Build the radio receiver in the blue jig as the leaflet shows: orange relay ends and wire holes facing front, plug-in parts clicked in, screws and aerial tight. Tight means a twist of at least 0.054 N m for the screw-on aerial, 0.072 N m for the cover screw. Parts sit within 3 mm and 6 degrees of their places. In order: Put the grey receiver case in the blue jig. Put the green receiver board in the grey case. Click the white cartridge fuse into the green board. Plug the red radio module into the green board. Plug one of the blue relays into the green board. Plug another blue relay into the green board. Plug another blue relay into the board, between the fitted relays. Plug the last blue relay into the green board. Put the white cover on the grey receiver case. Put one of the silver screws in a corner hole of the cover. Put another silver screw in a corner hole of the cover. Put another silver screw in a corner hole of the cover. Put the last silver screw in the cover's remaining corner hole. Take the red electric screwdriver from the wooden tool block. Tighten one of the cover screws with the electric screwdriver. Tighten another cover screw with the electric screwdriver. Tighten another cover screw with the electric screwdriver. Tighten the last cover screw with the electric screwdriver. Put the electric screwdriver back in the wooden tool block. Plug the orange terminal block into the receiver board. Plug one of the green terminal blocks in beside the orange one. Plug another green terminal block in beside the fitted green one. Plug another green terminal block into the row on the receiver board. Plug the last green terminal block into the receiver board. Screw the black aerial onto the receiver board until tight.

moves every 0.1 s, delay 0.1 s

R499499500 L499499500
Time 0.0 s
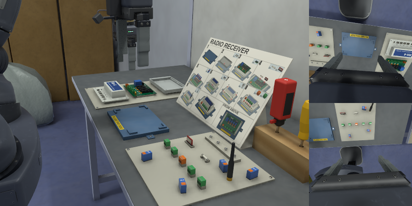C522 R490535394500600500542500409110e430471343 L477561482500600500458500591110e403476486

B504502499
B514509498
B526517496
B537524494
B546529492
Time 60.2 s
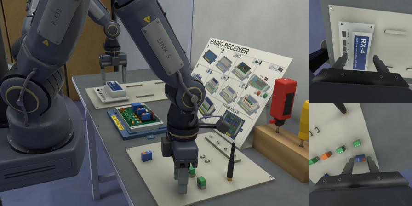C522 R517609387500600500510500401042e479483374 L456599551500600500592500539080e407480537

R499499500500501500460
R499499500500501500460
R499499500500500500460
R499500500500500500467
hold
hold
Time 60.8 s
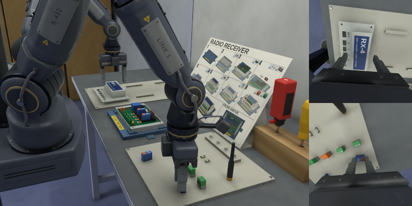C522 R517609387500600500510500400027e478483374 L455599551500600500592500539080e407480537

R499497499
R500481499
R500467500
R499473500
R498490500
hold
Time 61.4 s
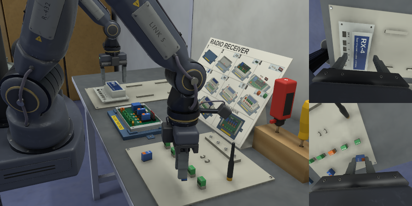C522 R517599387500600500510500400027e471479373 L455599551500600500592500539080e407480537

hold
hold
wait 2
R496490510500506500500
R493480523500512500500
R488480542500518499500
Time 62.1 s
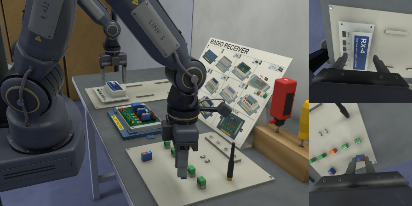C522 R516598388499600500506500400027e470478374 L456599551500600500592500539080e407480537

R484488556500522500500
R482494562500524500500
R481497564501525500500e511500520
R482498562501524500500
R482498562501525501500
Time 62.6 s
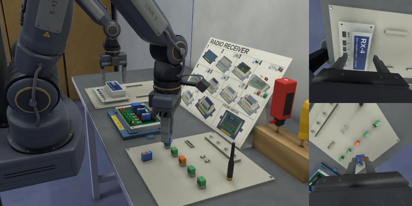C522 R509592416500600499468499405027e469475382 L456599551500600500592500539080e407480537

R482498564501525500500
R481498564501525500500
R481498564501525500500
R482498563501525500500
R483499562501525500500
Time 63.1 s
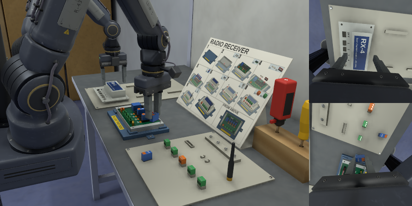C522 R499591450500600500430500428027e474476402 L455599551500600500592500539080e407480537

R483501560500524500500
R485505550500520500500
R489510536501515500500
R495518517501508500500e505511521
R499523505e509512515
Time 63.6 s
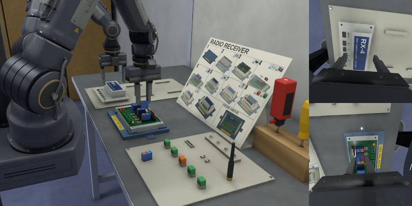C522 R491594479500600500408499461027e473481427 L455599551500600500592500539080e407480537

R500517499
hold
hold
hold
hold
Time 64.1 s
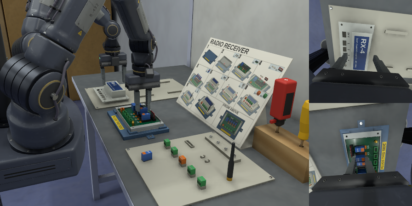C522 R491600479500600500408500462027e475483429 L455599551500600500592500539080e407480537

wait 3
R499500498
hold
hold
R500499499
hold
R500501499
R500504499
R500508499
R499510499
